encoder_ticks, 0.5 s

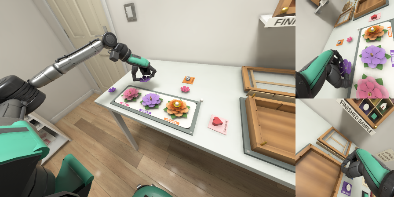R joints 120 72 -83 112 -103 79 -138, 558 -287 969, 0 0 -100, 100 -1 0, 0, tips 14 42 123, 19 52 126, 6 44 68, -10 41 61, -21 40 55. L joints 101 79 -75 102 108 -66 -29, 541 310 891, 0 0 -100, -64 77 0, 26, tips 16 -19 106, 16 -76 107, 6 -44 69, -9 -40 61, -21 -40 56. Torso joints 130. Base. Head 31 30. Camera 200 47 1166, 57 45 -69, 50 -86 -15
3419,2867,1101,3327,880,2951,472,0,14,42,123,19,52,126,6,44,68,-10,41,61,-21,40,55,3199,2941,1189,3208,3281,1294,1715,26,16,-19,106,16,-76,107,6,-44,69,-9,-40,61,-21,-40,56,130,0,0,2048,2403,2386

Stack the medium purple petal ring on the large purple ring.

3419,2867,1101,3327,880,2951,473,0,14,44,122,19,49,125,6,44,68,-10,41,61,-21,40,55,3188,2961,1212,3367,3280,1302,1776,23,16,-21,106,17,-74,107,6,-44,69,-10,-41,61,-20,-39,56,129,0,0,2048,2403,2386
